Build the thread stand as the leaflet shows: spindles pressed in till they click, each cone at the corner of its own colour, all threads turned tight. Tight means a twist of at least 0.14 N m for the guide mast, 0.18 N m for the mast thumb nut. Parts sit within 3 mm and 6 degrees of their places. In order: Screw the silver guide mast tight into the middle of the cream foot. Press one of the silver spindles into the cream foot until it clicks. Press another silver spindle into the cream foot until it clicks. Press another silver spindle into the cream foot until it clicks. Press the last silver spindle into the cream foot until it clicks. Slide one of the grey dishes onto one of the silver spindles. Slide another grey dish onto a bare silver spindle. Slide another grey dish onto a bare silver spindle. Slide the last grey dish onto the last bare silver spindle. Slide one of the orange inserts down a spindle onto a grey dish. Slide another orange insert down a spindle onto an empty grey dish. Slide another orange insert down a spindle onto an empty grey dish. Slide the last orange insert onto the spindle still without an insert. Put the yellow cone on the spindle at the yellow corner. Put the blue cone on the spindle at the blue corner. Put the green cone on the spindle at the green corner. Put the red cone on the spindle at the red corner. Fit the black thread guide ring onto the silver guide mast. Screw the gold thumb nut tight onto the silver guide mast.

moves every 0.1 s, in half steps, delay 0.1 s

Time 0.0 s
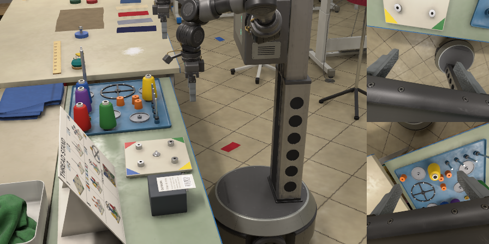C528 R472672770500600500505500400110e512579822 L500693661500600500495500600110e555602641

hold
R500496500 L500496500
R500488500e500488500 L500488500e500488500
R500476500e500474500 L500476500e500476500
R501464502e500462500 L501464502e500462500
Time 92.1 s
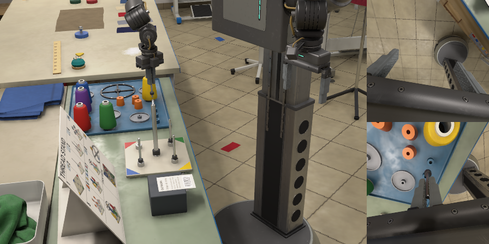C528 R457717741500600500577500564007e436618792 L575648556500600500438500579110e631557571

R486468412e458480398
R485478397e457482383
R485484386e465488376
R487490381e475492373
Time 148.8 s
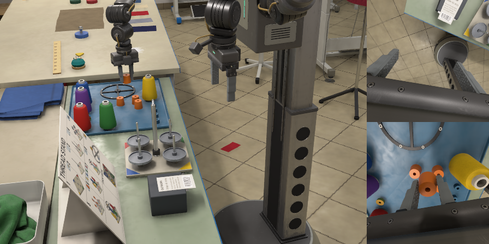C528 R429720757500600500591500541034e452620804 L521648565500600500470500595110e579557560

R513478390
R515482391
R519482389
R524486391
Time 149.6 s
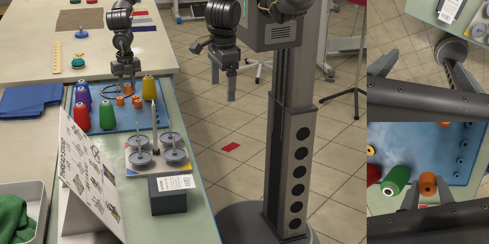C528 R436713712500600500592500540034e443619766 L521648565500600500470500595110e579557560

R531494390e510484393
R529494391e517494394
R529496391e524502391
R527498392
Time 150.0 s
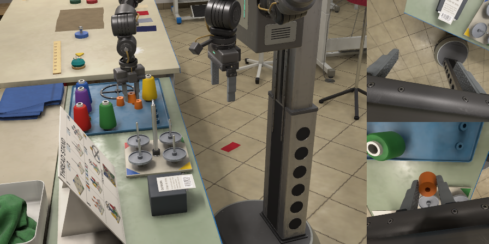C528 R442711689500600500592500540034e445617743 L521648565500600500470500595110e579557560

R522502392
R520504395
R515504406
R512506427
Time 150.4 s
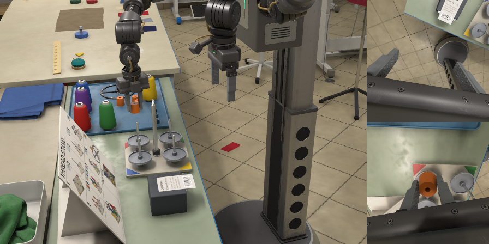C528 R447711666501600500592499540034e452619722 L521648565500600500470500595110e579557560

R507508451
R502504475
hold
hold
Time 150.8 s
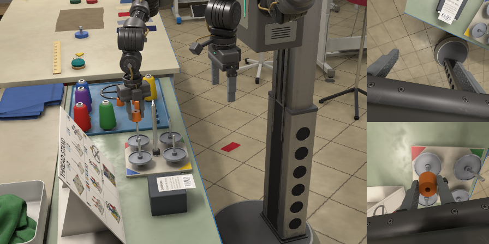C528 R449713655500600500592499540034e460620710 L521648565500600500470500595110e579557560

R501500502
hold
hold
R502504499
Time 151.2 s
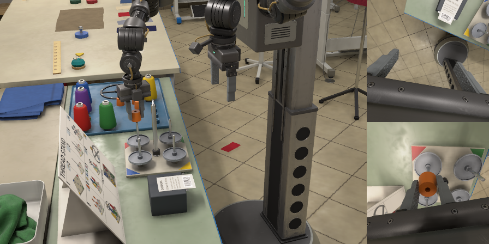C528 R449713655500600500592500540034e460620710 L521648565500600500470500595110e579557560

R502508499
R503514501
R501520502
R500536500
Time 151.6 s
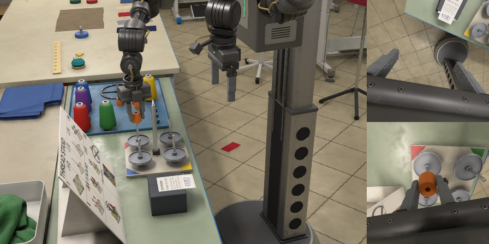C528 R449714655500600500592500540034e460621709 L521648565500600500470500595110e579557560

R500550500
R500556500
R500556500
R500546500
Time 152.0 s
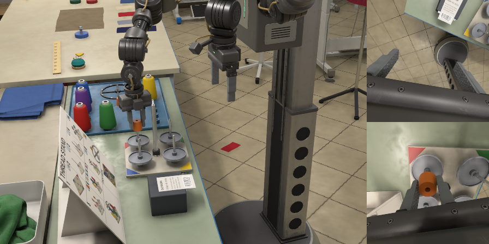C528 R449723655501600500592499540034e463628708 L521648565500600500470500595110e579557560

R501534502
R500522500
R500512500501502502519
hold
